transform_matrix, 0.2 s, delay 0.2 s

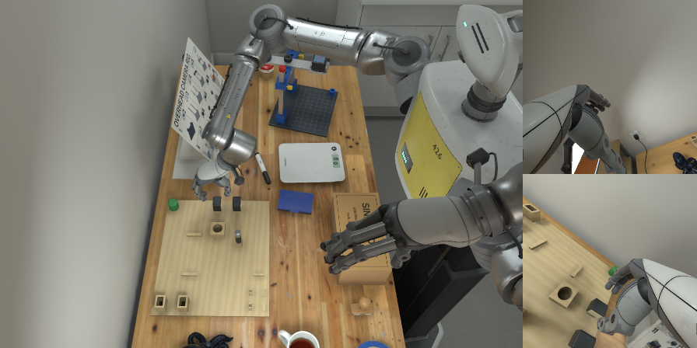R 596 -224 98, -11 1 -99, 98 -17 -11, 54, tips 13 16 134, 26 86 136, 7 86 136, -11 43 71. L 384 288 659, 49 3 -87, -87 -1 -49, 104, tips 9 10 133, 25 -112 135, 6 -113 135, -11 -113 131. Base. Camera 571 541 1229, -9 -58 -81, -99 16 0
right matrix: 0.171 0.979 -0.107 0.596 0.985 -0.170 0.015 -0.224 -0.004 -0.108 -0.994 0.098; gripper: 0.054; thumb: 0.013 0.016 0.134; index: 0.026 0.086 0.136; middle: 0.007 0.086 0.136; ring: -0.011 0.043 0.071
left matrix: 0.027 -0.872 0.489 0.384 -0.999 -0.013 0.033 0.288 -0.022 -0.490 -0.872 0.659; gripper: 0.104; thumb: 0.009 0.010 0.133; index: 0.025 -0.112 0.135; middle: 0.006 -0.113 0.135; ring: -0.011 -0.113 0.131
base: 0.000 0.000 0.000

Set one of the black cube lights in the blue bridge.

right matrix: 0.170 0.980 -0.105 0.596 0.985 -0.169 0.016 -0.225 -0.002 -0.107 -0.994 0.090; gripper: 0.046; thumb: 0.014 0.021 0.134; index: 0.026 0.081 0.136; middle: 0.007 0.081 0.136
left matrix: 0.027 -0.872 0.489 0.384 -0.999 -0.012 0.033 0.288 -0.023 -0.489 -0.872 0.659
